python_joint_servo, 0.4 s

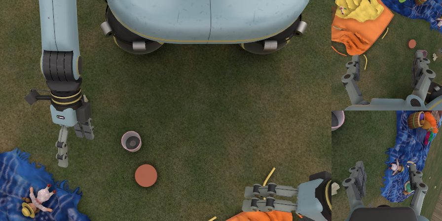R joints 9 9 76 7 -17 -74, 466 -323 122, 66 -5 -75, 72 -25 65, 90. L joints 40 -6 77 17 -79 159, 603 104 258, 18 -39 -90, -38 -87 30, 104. Torso joints 23. Camera 560 -99 888, -24 0 -97, 0 100 0
right.servo_j([0.156, 0.158, 1.322, 0.115, -0.290, -1.293])
right.gripper.move(0.090)
left.servo_j([0.702, -0.105, 1.338, 0.304, -1.384, 2.773])
left.gripper.move(0.104)
torso.move(0.023)

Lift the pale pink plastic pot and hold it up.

right.servo_j([0.156, 0.129, 1.388, 0.241, -0.492, -1.160])
right.gripper.move(0.087)
